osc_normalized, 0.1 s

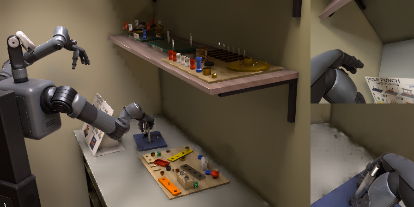R 720 -215 887, 15 23 -96, 92 -39 5, 24, tips 17 26 124, 25 68 124, 6 66 125, -14 43 57. L 556 88 1315, 0 0 -100, -100 0 0, 96, tips 17 13 122, 29 -106 123, 6 -107 125, -18 -107 121. Base. Camera -1045 -1360 1779, 81 49 -33, 49 -87 -7

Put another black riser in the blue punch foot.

[-0.003, 0.001, 0.134, 0.000, 0.000, 0.000, 0.33, 0.000, 0.000, 0.000, 0.000, 0.000, 0.000, 0.000, 0.000, 0.000, 0.000, -0.014, 0.013, 0.000, 0.000, 0.000, 0.000, 0.000, 0.000, -1.00, 0.000, 0.000, 0.000, 0.000, 0.000, 0.000, 0.000, 0.000, 0.000, 0.000, 0.000, 0.000, 0.000, 0.000, 0.000]
